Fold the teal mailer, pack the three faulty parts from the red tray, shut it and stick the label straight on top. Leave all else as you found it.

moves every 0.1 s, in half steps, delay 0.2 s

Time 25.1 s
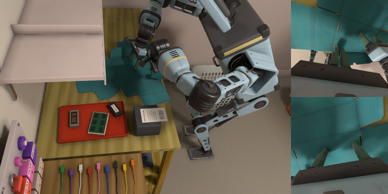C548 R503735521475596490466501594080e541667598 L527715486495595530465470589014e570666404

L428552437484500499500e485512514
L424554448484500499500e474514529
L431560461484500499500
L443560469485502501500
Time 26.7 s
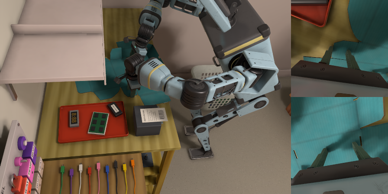C548 R503735521475596490466500594080e541667598 L502735465497600507466492594042e563673412

L495480509
L494474513
L493472516
L491468522506500502500
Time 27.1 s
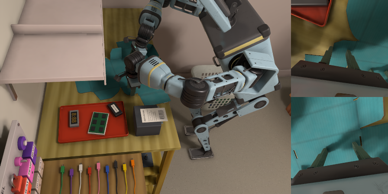C548 R503735521475596490466500594080e541667598 L502731465497600507466492594042e562672413

L487466527511500504500
L484468535517500506500
L483474541523502507500
L479486550528502511500e502508494
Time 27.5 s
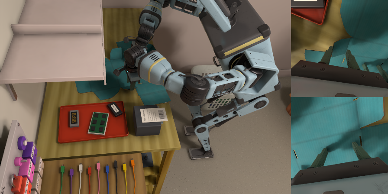C548 R503735521475596490466500594080e541667598 L501725468496599510466490593042e562669414

L477502558534500513500e500516494
L476520562532500511500
L476542562529502507500
L478562556518502504500
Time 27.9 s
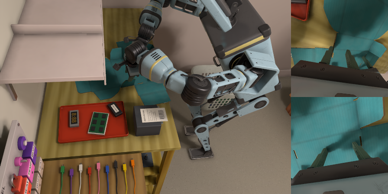C548 R503735521474596490466500594080e541667598 L497716478488595530468468589039e563668413

L482576543506500500500
R501526496503500497500 L482548536
L488534525
L494522513
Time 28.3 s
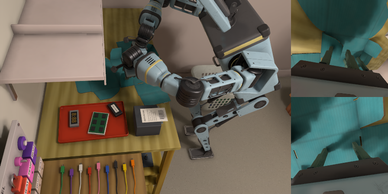C548 R503735521475596490466500594080e541667598 L493726489486591539469458585040e559675417

L498508499498500499500
L503488484488500492500
R501526496 L508474469476500484500
L511474453469500479500
